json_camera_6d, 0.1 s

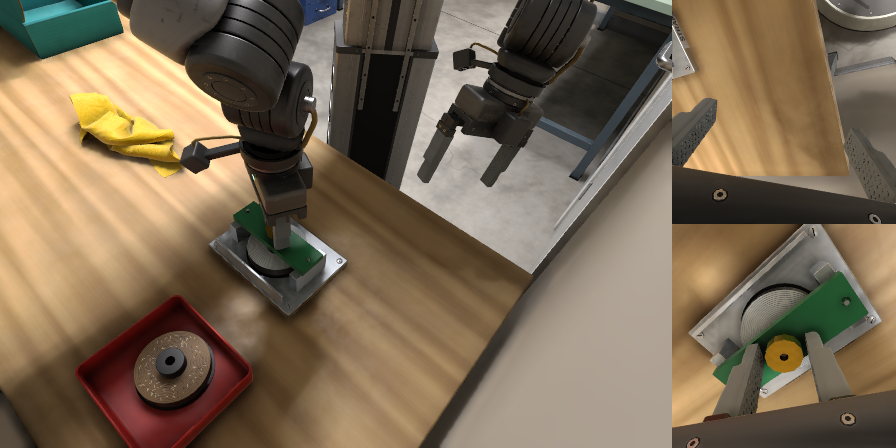R -82 5 567, -7 63 77, -37 -73 57, 37. L 178 -71 594, -31 74 60, 89 1 45, 110. Camera 514, 8 -64 -77
{"right": {"position": [-0.082, 0.005, 0.567], "rotation": [-0.924, 0.245, -0.292, -0.374, -0.733, 0.569], "gripper": 0.037}, "left": {"position": [0.178, -0.071, 0.594], "rotation": [-0.332, -0.670, 0.664, 0.892, 0.006, 0.452], "gripper": 0.110}}

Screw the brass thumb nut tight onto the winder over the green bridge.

{"right": {"position": [-0.081, 0.005, 0.567], "rotation": [-0.624, 0.572, -0.533, -0.778, -0.521, 0.351], "gripper": 0.037}, "left": {"position": [0.177, -0.071, 0.594], "rotation": [-0.332, -0.670, 0.664, 0.892, 0.005, 0.452], "gripper": 0.110}}
